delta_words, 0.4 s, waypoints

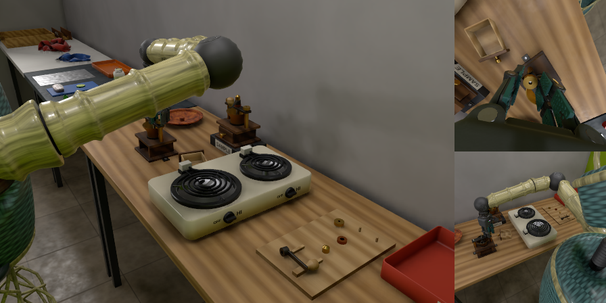R -243 511 1312, 0 100 1, -95 -1 32, 34. Base. Camera 667, 0 44 90, 100 1 0

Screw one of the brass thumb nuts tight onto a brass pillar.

R right 1 down 1 near 1 ccw 35 B500500500
